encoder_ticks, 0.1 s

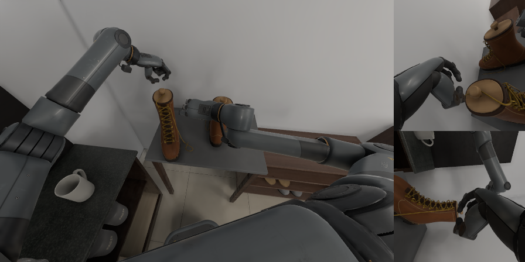R joints 15 73 -37 137 7 -22 10, 533 -105 267, 81 9 -58, 15 92 36, 4, tips 17 32 107, 25 61 109, 6 44 75, -13 40 66. L joints 73 31 -40 70 85 -66 -32, 712 -14 322, 19 -15 -97, -27 94 -20, 3, tips 17 -32 108, 25 -60 109, 6 -44 75, -13 -40 67. Torso joints 634. Base. Camera 125 -21 630, 62 -17 -76, -27 -96 0
2222,2876,1626,3608,2131,1792,2158,4,17,32,107,25,61,109,6,44,75,-13,40,66,2877,2401,1593,2849,3017,1296,1681,3,17,-32,108,25,-60,109,6,-44,75,-13,-40,67,634,0,0,2048

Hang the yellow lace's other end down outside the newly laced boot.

2267,2954,1656,3623,2212,1806,2181,5,17,32,107,25,61,109,6,44,75,-13,41,67,2926,2368,1547,2789,2977,1274,1678,3,18,-33,108,25,-61,109,6,-43,75,-13,-40,67,634,0,0,2048
